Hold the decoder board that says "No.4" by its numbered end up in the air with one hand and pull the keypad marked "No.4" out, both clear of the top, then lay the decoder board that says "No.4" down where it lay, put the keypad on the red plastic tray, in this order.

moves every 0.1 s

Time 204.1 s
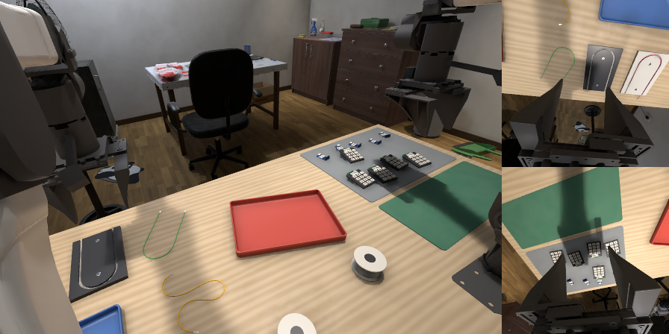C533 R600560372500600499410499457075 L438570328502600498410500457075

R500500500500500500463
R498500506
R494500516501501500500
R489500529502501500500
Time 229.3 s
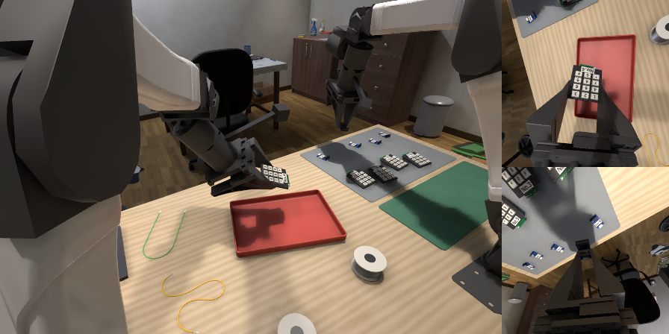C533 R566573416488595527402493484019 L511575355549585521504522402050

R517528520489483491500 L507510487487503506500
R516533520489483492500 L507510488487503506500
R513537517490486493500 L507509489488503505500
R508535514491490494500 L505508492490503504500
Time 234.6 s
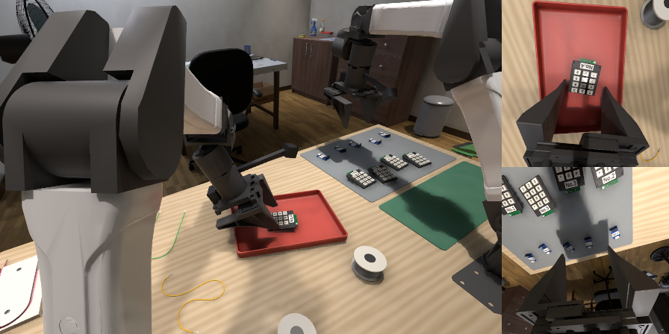C533 R576573415494599516407501462074 L511592347542591495500494400074

L482453486
L477457479
L475463475
L478472476
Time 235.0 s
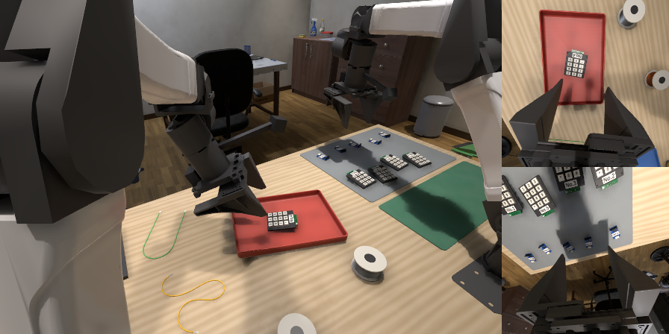C533 R576573415494599516407501462074 L504576341542591496501495400075

L483481478
L490490485
L495496492
hold
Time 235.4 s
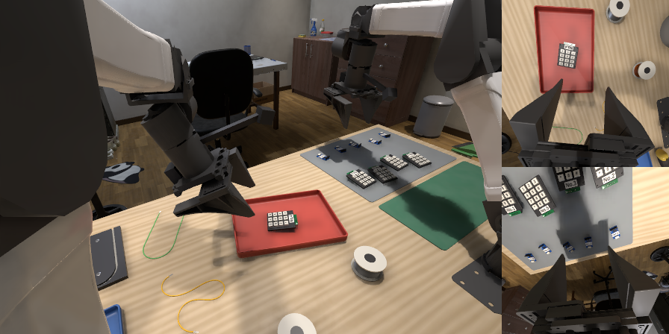C533 R576573415494599516407501462074 L500571335542591496501495400075

hold
hold
hold
hold
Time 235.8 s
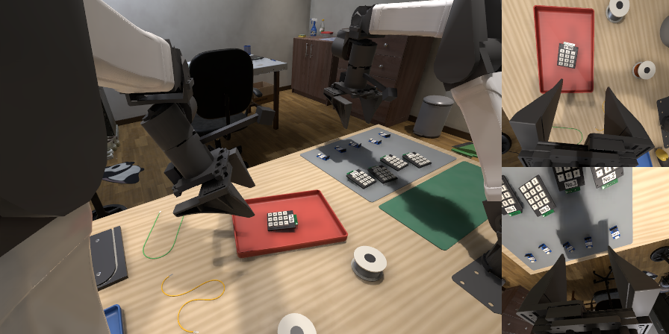C533 R576573415494599516407501462074 L500572335542591496501495400075

hold
hold
hold
hold
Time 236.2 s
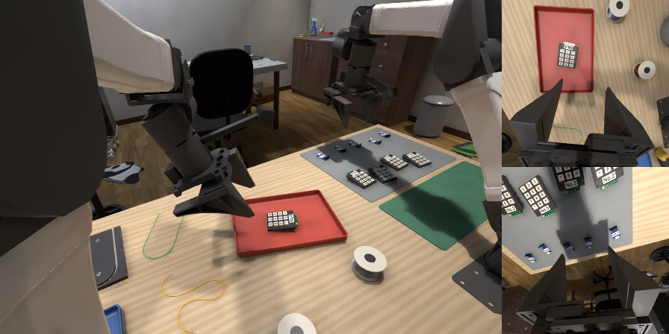C533 R576573415494599516407501462074 L500572335542591496501495400075

done
